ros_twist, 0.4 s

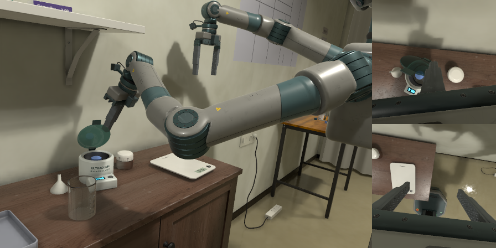R 670 32 373, 0 0 -100, 0 -100 0, 128. L 734 493 166, 46 13 -88, 26 -97 0, 0. Camera -71 1059 428, 61 -76 -23, -76 -64 9

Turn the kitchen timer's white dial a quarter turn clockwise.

right_twist: {linear: {x: 0.000, y: 0.000, z: 0.000}, angular: {x: 0.00, y: 0.00, z: 0.00}}
right_gripper: {position: 0.128}
left_twist: {linear: {x: -0.099, y: 0.042, z: -0.105}, angular: {x: 0.00, y: 0.00, z: 0.00}}
left_gripper: {position: 0.000}
